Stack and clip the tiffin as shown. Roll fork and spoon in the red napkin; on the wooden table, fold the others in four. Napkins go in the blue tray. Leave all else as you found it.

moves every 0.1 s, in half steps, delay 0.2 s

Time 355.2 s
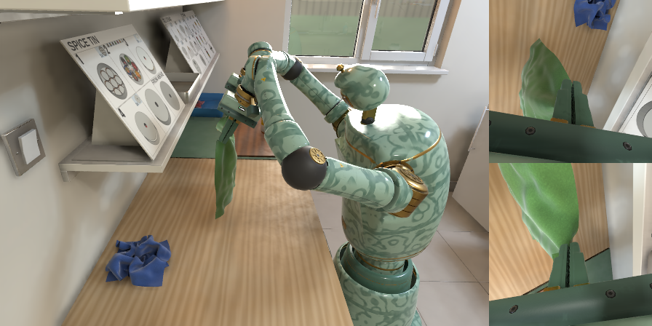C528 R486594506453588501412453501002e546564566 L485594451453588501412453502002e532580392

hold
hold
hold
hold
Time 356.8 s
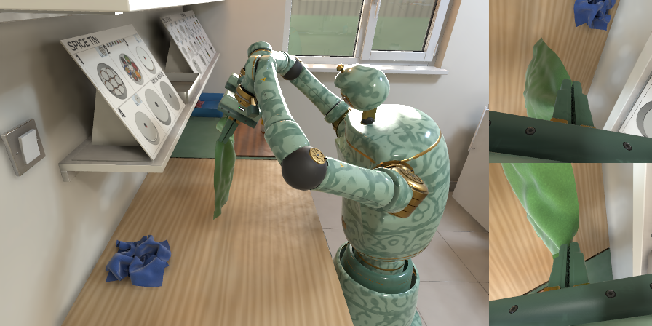C528 R486594506453588501412453501002e546564566 L485594451453588501412453502002e532580392

R506512500500500498500 L506510498500500498500e496512498
R510520502500500496500 L510520498500500496500
R514528501500500494500 L514528496500500494500
R522534501500500492500 L522534495500500492500
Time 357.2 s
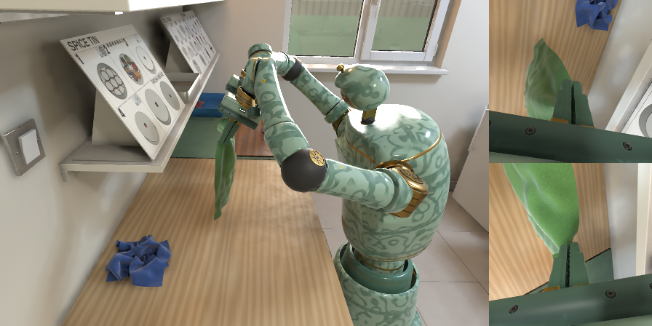C528 R487598506455589501411455501002e545566567 L486597451455589501411455502002e531582391

R528538501500500490500 L528538495500500490500
R534538501500500488500 L534538495500500488500
R536536501500500488500 L538536497499500486500
R540534499500502488500 L540532497500500488500
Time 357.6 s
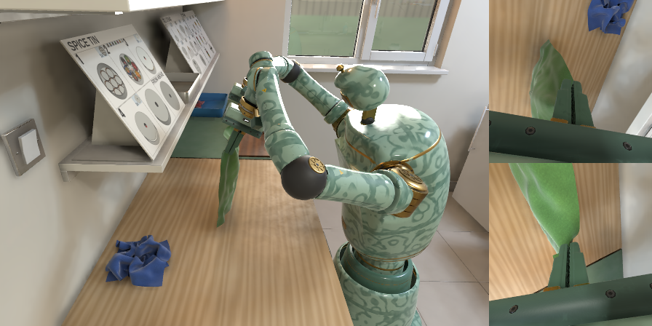C528 R493606506462592501408462501002e545568570 L492605450461592501408461502002e532585388

R542534498500500488500 L542532496500500488500
R540532499499500486500 L542534496499500486500
R540532501499500486500e492522512 L542532496499500486500
R540534501500500488500e493524514 L542532498499500486500
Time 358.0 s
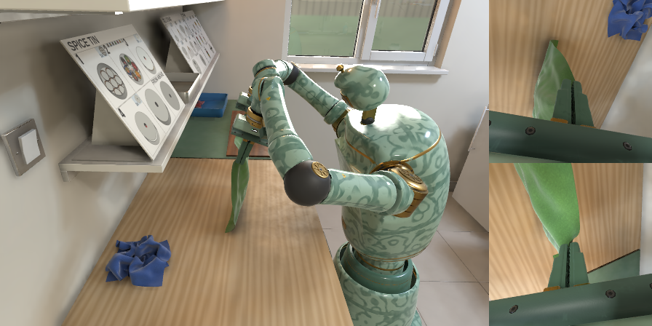C528 R500612506469595501405469502002e544571572 L499611449469595501405469502002e533586384

R542532498500500488500 L540532499500500488500
R542532498499500486500 L542532496500500488500
R540534499499500486500 L542532496499502486500e500516490
R540534499499500486500 L540532499499500486500e498516494
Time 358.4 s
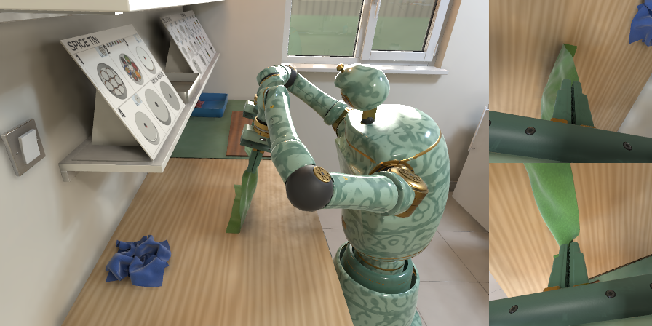C528 R509619506477597501403477502002e543575574 L508619449477597500403477502002e534587382

R540532499499500486500 L540534499498500486500e498514494
R542532498499500486500 L542532498498500486500
R542532498499500486500 L542532498499500486500
R540532501500500488500 L542532498499500486500
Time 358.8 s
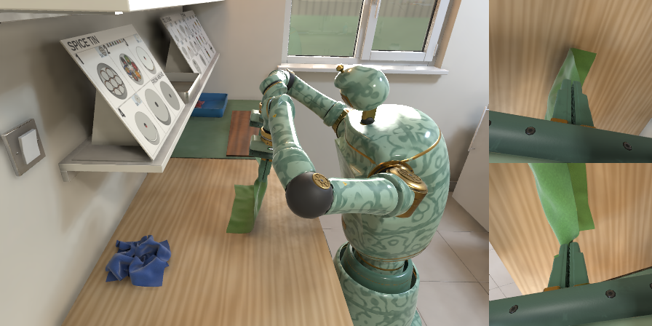C528 R518628506488599500401488502002e541580576 L517627449488599500401488502002e533590380

R540532501500500488500 L540532499499500486500
R536530499500500488500 L536528499500500488500
R530524499500500488500 L530524499500500490500
R524518499500500492500 L524518499500500492500
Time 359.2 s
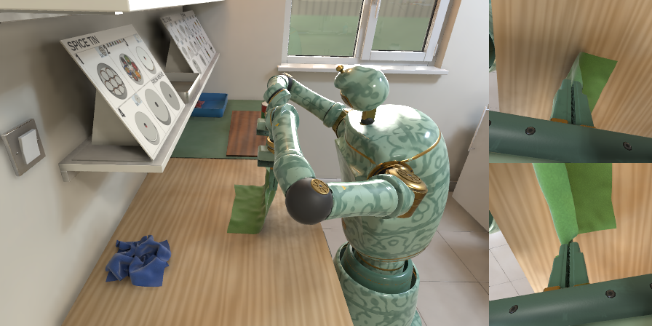C528 R526634506497600500400497502002e540584577 L525633449497600499400497502002e533593379

R516510499500500496500 L516510499
hold
R502500500500500498500 L502500500500500498500
R502500500
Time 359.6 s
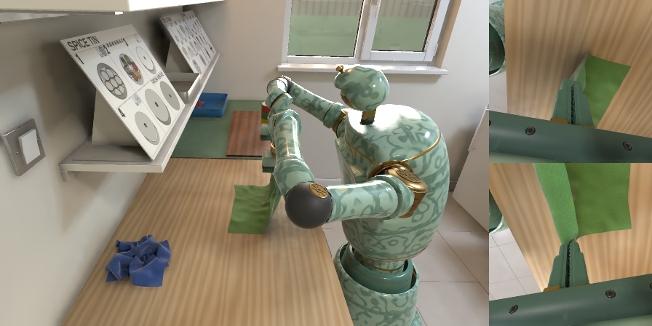C528 R529636506500600500400500502002e539586577 L528635449500600499400500502002e533594378

hold
hold
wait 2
R496500500 L498500500
R490502498500500498500 L492502498500500498500
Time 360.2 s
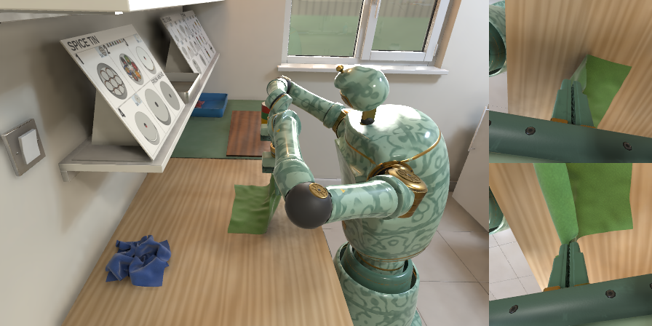C528 R529636506500600500400500502002e539586577 L528635449500600499400500502002e533594379

R482504499500500496500 L482506499500500496500
R476508499500500494500 L476508497500500494500
R470510499500500492500 L470510497500500492500
R466510499500500490500 L464510497502500490500
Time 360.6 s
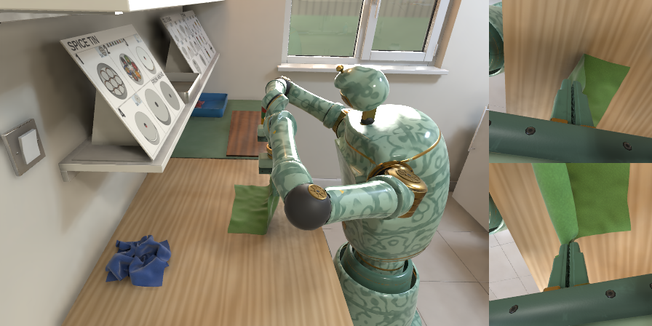C528 R524638506504600500400504502002e538587576 L524637448504600499400504502002e533596379

R462512499500500490500 L462512497502500490500
R462514497500500492500 L464514497500500492500
R464514497500500492500 L464514497500500492500e491520514
R466514499500500492500 L464516497500500492500e491522514
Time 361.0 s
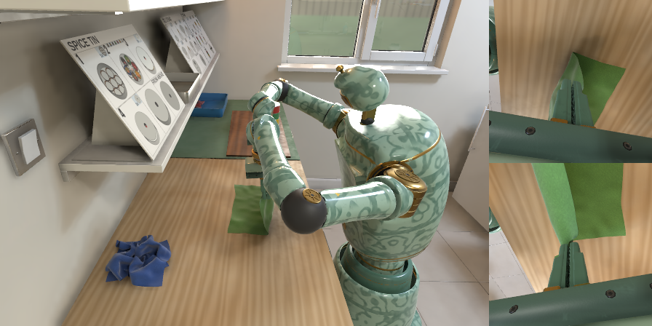C528 R516641505511599500401511502002e536589573 L515640447511599500401511502002e531599380

R466518499500500492500 L466518497500500492500e492520512
R466520499500502490500 L466520497500500492500
R468520497500500490500 L468522497500500492500
R468522497500500492500 L470524497500500492500
